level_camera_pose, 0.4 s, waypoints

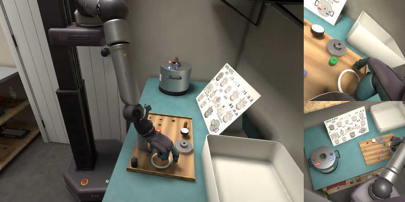R 61 574 517, 0 100 0, 97 0 -26, 93, tips 15 -8 124, 24 101 125, 6 101 125, -10 40 66, -21 39 60. Base. Camera 1394, 2 51 86, 100 -4 0
R515643379500600500597500474093t500500500i500500500m500500500r500500500l500500500 B500500500

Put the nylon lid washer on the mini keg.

R515648379500600500597500474093i500500499
